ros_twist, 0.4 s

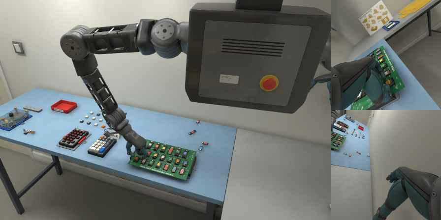R 352 -382 308, 1 -1 -100, 64 77 0, 96, tips 15 -12 123, 21 106 124, 4 106 125, -13 107 122. L 68 390 31, 0 0 -100, 10 100 0, 10, tips 18 -29 107, 18 -64 108, 6 -44 74, -10 -40 66. Base. Camera -721 81 803, 83 19 -52, 23 -97 1

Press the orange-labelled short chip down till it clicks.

right_twist: {linear: {x: 0.000, y: 0.000, z: 0.000}, angular: {x: 0.00, y: 0.00, z: 0.00}}
right_gripper: {position: 0.096}
right_thumb: {thumb_x: 0.000, thumb_y: 0.000, thumb_z: 0.000}
right_index: {index_x: 0.000, index_y: 0.000, index_z: 0.000}
right_middle: {middle_x: 0.000, middle_y: 0.000, middle_z: 0.000}
right_ring: {ring_x: 0.000, ring_y: 0.000, ring_z: 0.000}
left_twist: {linear: {x: -0.004, y: 0.004, z: -0.001}, angular: {x: 0.00, y: 0.00, z: 0.00}}
left_gripper: {position: 0.002}
left_thumb: {thumb_x: 0.000, thumb_y: -0.013, thumb_z: 0.000}
left_index: {index_x: 0.004, index_y: 0.012, index_z: 0.000}
left_middle: {middle_x: 0.000, middle_y: 0.000, middle_z: 0.000}
left_ring: {ring_x: 0.000, ring_y: 0.000, ring_z: 0.000}
cmd_vel: {linear: {x: 0.000, y: 0.000}, angular: {z: 0.000}}
